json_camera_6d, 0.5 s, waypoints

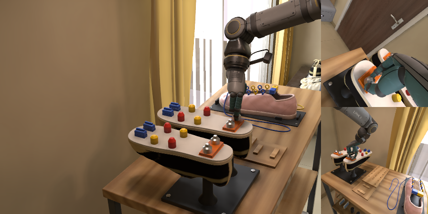R 198 19 960, 6 90 42, -31 42 -85, 7, tips 12 26 104, 13 54 105, 6 37 56. Base. Camera 612, -6 -91 -42
{"arm": {"position": [0.198, 0.019, 0.960], "rotation": [0.948, 0.084, -0.306, -0.312, 0.420, -0.852], "gripper": 0.007, "thumb": [0.012, 0.026, 0.104], "index": [0.013, 0.054, 0.105], "middle": [0.006, 0.037, 0.056]}, "base": [0.000, 0.000, 0.000]}

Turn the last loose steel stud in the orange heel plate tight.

{"arm": {"position": [0.199, 0.018, 0.960], "rotation": [0.024, 0.420, -0.907, -0.997, 0.071, 0.006], "gripper": 0.000, "thumb": [0.015, 0.045, 0.097], "index": [0.015, 0.036, 0.098], "middle": [0.006, 0.038, 0.053]}, "base": [0.000, 0.000, 0.000]}
